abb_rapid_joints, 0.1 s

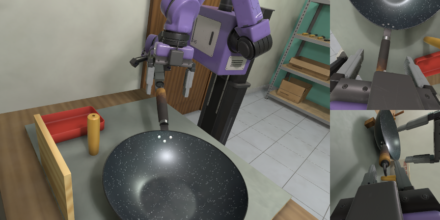R joints 45 -2 120 94 30 53 84, 454 269 174, 26 90 -34, 26 27 93, 42. L joints 153 -14 -29 104 40 -64 58, 485 383 209, 4 13 -99, 96 -28 0, 94. Torso joints 662. Base. Camera 758 858 463, -44 -75 -50, -90 41 16
T_ROB_R: MoveAbsJ [44.8,-2.3,120.1,94.0,29.8,52.5,83.8], vmax, fine, tool0;
T_ROB_R: g_MoveTo 42.3;
T_ROB_L: MoveAbsJ [152.7,-14.3,-28.7,103.8,39.6,-63.7,58.5], vmax, fine, tool0;
T_ROB_L: g_MoveTo 94.0;
Set_torso [662.2];
Set_base [0.0,0.0,0.0];

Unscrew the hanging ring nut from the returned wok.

T_ROB_R: MoveAbsJ [45.7,-2.1,119.5,93.7,30.7,52.2,82.1], vmax, fine, tool0;
T_ROB_R: g_MoveTo 2.3;
Set_base [0.1,0.0,0.0];
